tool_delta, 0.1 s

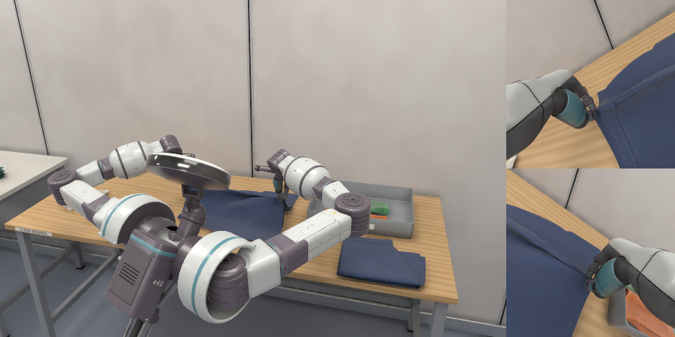R 107 901 1753, 0 100 0, 28 1 96, 0, tips 23 50 151, 30 70 154, 6 69 153. L -321 879 1886, 1 100 1, -21 1 -98, 0, tips 21 -52 151, 29 -69 154, 6 -65 152. Base. Camera 1799, -1 40 92, 100 2 0

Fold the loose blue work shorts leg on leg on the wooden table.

R500500499500500500500t500510497i500491497m500499499 L500500497499499500500t503490496i500510497m500500500 B500500500
